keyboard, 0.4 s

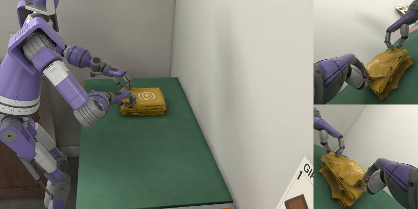R -102 912 1582, 45 82 36, 65 -57 50, 6, tips 16 36 124, 21 57 125, 4 58 125, -12 57 122. L -131 917 1769, 53 82 -21, -76 57 30, 7, tips 16 -36 124, 21 -58 125, 4 -58 125, -13 -57 121. Base. Camera 985, 2 50 87, 100 -4 0

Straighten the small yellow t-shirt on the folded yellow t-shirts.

R> a2 r4 w2 z13 thumb -1 -6 1 index 0 5 1 middle 0 6 0 ring 0 7 0 L> r3 z11 thumb 0 4 0 index 0 -5 0 middle 0 -4 0 ring 0 -5 0
